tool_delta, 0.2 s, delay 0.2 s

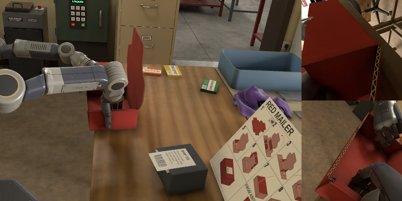R -91 652 994, 6 99 -10, -19 11 98, 32, tips 15 23 125, 21 71 126, 4 70 126, -13 70 122, -28 73 109. L -80 626 1220, 89 40 23, -25 0 97, 0, tips 16 -37 106, 20 -51 106, 7 -45 62, -10 -43 55, -22 -42 51. Base. Camera 675, 4 49 87, 100 -9 0

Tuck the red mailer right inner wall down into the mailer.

R497496502500500500485t501515497i500493499m500495499r500495500l500494500 L506497503501496501500t504482489i503516488m500500500r500500500l500500500 B500500500
